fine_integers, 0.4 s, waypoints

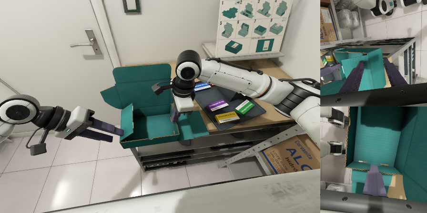R 411 -112 910, 0 4 -100, 100 1 1, 0. L 362 135 918, 1 -62 -79, 0 79 -62, 55. Base. Head -8 52. Camera 143 -10 1352, 61 -9 -79, -14 -99 0
41110,-11199,91017,-21942,-22166,-461,0,36230,13490,91831,-100,29652,-10207,5527,0,0,0,-1395,9088

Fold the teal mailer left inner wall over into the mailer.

41087,-11201,90332,-21898,-22136,-428,0,36385,12206,89942,-150,30215,-8664,5594,0,-4,-4,-1422,9077
